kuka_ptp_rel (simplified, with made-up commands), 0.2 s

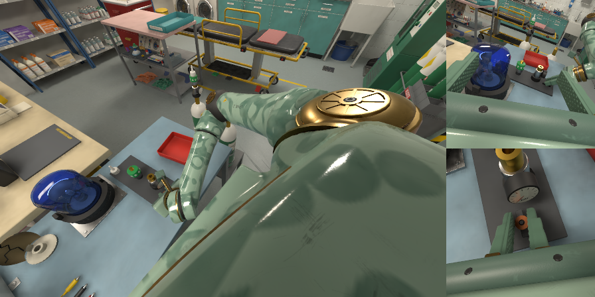R joints 70 21 -120 120 43 -109 -29, 374 -65 30, 69 4 -73, 5 -100 0, 19. L joints -2 50 5 107 149 -67 124, 426 266 238, 41 -91 -7, -91 -42 4, 110. Torso joints 407. Base. Camera 89 -56 573, 36 -45 -82, -78 -63 0

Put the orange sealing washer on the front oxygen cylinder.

R: PTP_REL {A1 0.37, A2 0.69, A3 1.20, A4 2.64, A5 2.09, A6 -2.86, A7 0.57}
R: GRIP(15.5)
